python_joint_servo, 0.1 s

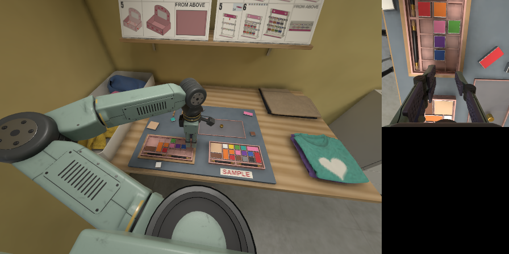R joints -77 104 81 134 73 87 31, 558 48 872, -1 0 -100, 100 4 -1, 38. Torso joints 618. Base. Camera 233 10 1343, 64 8 -76, 13 -99 0
arm.servo_j([-1.352, 1.819, 1.415, 2.336, 1.277, 1.514, 0.539])
arm.gripper.move(0.038)
torso.move(0.618)
base.move(0.000, 0.000, 0.000)

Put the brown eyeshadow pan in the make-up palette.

arm.servo_j([-1.152, 1.851, 1.447, 2.280, 1.270, 1.484, 0.389])
